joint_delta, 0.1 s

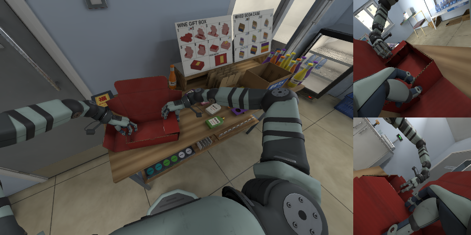R joints 102 46 56 91 -3 -44 -101, 504 -79 886, 2 52 -85, 0 85 52, 59, tips 29 -26 95, 18 45 106, 3 46 105, -10 46 102. L joints 116 32 41 86 20 -49 -103, 491 133 846, -16 0 -99, 3 100 -1, 12, tips 21 -37 103, 21 -46 102, 4 -77 105, -6 -21 63. Torso joints 642. Base. Camera 123 -22 1368, 59 -17 -79, -28 -96 0

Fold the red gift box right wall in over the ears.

R564452448511576546495499t497500500i500500500m500500500r500500500 L486493497489501494501488t505478488i495514493m500500500r500498504 B500500500
